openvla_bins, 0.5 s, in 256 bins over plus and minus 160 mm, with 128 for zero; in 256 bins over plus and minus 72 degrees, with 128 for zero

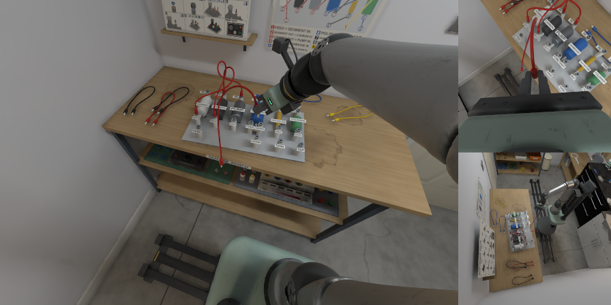R 87 -124 503, -40 14 91, 75 -52 41, 14. Base. Camera 1423, 0 -59 -80

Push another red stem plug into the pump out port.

116 147 214 138 121 134 2 128 128 128
